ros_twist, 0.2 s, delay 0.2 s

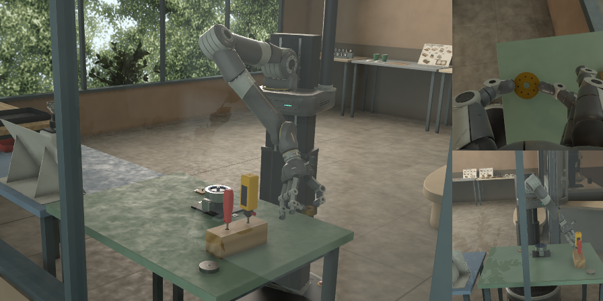R 415 296 863, 29 52 -80, 89 -46 3, 42, tips 0 -35 158, 30 99 175, 0 30 161, -30 99 175. Camera 2114 914 1529, -84 -47 -26, -49 87 2

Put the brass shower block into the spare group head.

twist: {linear: {x: 0.050, y: -0.109, z: 0.063}, angular: {x: 0.00, y: 0.00, z: -0.04}}
gripper: {position: 0.028}
thumb: {thumb_x: 0.000, thumb_y: 0.000, thumb_z: 0.000}
index: {index_x: 0.000, index_y: 0.000, index_z: 0.000}
middle: {middle_x: 0.000, middle_y: 0.000, middle_z: 0.000}
ring: {ring_x: 0.000, ring_y: -0.008, ring_z: 0.001}
